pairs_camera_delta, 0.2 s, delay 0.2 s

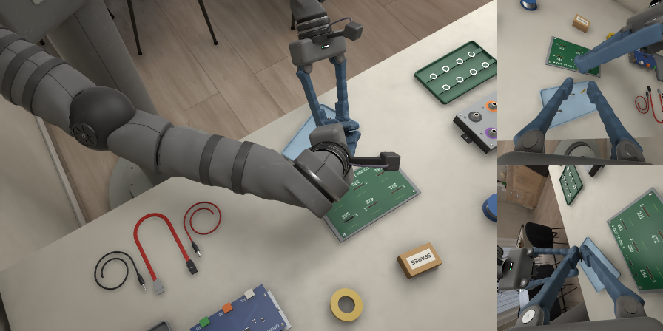R 192 -64 800, 41 -36 84, 28 92 26, 1. L 165 -92 833, 25 93 27, -87 34 -35, 30. Camera 811, -9 -45 -89

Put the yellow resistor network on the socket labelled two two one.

R: position x=+28 y=+21 z=-11 rotation rx=-10.8 ry=+11.6 rz=-6.2 grip=-1 | L: position x=-9 y=-13 z=+7 rotation rx=+0.0 ry=+0.0 rz=+0.1
